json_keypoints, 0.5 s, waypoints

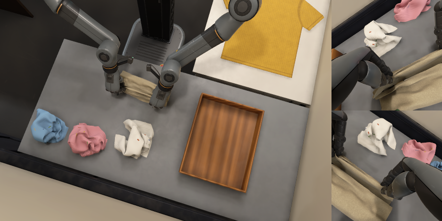R 526 51 54, -15 16 -98, 99 7 -14, 0, tips 16 39 124, 24 52 125, 6 51 124, -13 48 121. L 533 212 53, -14 -17 -98, -99 2 14, 0, tips 16 -39 124, 24 -52 125, 6 -51 125, -13 -48 121. Base. Camera 787 349 1165, -19 -6 -98, -30 95 0
{"right": {"points": [544.0, 31.8, 171.3, 516.2, 50.7, 55.6, 536.0, 52.1, 52.8], "thumb": [16.0, 38.9, 123.9], "index": [23.9, 52.0, 125.3], "middle": [5.6, 51.2, 124.2], "ring": [-12.6, 47.5, 120.8]}, "left": {"points": [549.1, 232.1, 170.0, 522.7, 212.4, 54.2, 542.6, 212.0, 51.5], "thumb": [16.3, -38.9, 124.2], "index": [23.9, -52.1, 125.4], "middle": [5.6, -51.3, 124.6], "ring": [-12.6, -47.9, 121.1]}, "base": [0.0, 0.0, 0.000]}

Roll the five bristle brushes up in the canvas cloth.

{"right": {"points": [535.0, 31.8, 172.3, 497.6, 50.2, 59.3, 517.0, 51.5, 54.9], "thumb": [20.3, 68.6, 110.1], "index": [22.9, 34.6, 117.7], "middle": [5.6, 43.6, 120.3], "ring": [-12.7, 47.6, 120.8]}, "left": {"points": [540.0, 231.7, 170.5, 503.4, 211.9, 57.5, 523.2, 211.5, 53.0], "thumb": [18.4, -55.4, 118.2], "index": [22.9, -41.4, 121.4], "middle": [5.6, -47.6, 123.1], "ring": [-13.1, -47.7, 121.1]}, "base": [-0.1, 0.0, 0.000]}
